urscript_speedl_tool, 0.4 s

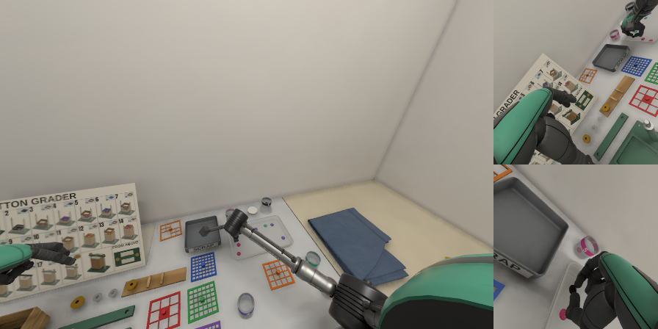R -37 588 455, 13 99 3, -21 0 98, 2, tips 17 34 106, 18 58 107, 6 44 67, -10 41 60, -21 40 54. L -397 366 156, -1 100 1, -11 1 -99, 96, tips 15 12 123, 24 -105 124, 6 -106 125, -10 -40 66, -22 -39 60. Base. Camera 616, 1 48 87, 100 -2 0

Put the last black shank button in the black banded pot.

speedl(in_tool([-0.051, 0.037, -0.022, 0.00, 0.00, 0.00]), a=5) # right
rq_move(255) # right
set_thumb([0.000, 0.000, 0.000]) # right
set_index([0.000, 0.000, 0.000]) # right
set_middle([0.000, 0.000, 0.000]) # right
set_ring([0.000, 0.000, 0.000]) # right
set_little([0.000, 0.000, 0.000]) # right
speedl(in_tool([0.000, 0.000, 0.000, 0.00, 0.00, 0.00]), a=5) # left
rq_move(0) # left
set_thumb([0.000, 0.000, 0.000]) # left
set_index([0.000, 0.000, 0.000]) # left
set_middle([0.000, 0.000, 0.000]) # left
set_ring([0.000, 0.000, 0.000]) # left
set_little([0.000, 0.000, 0.000]) # left
set_base([0.000, 0.000, 0.000])
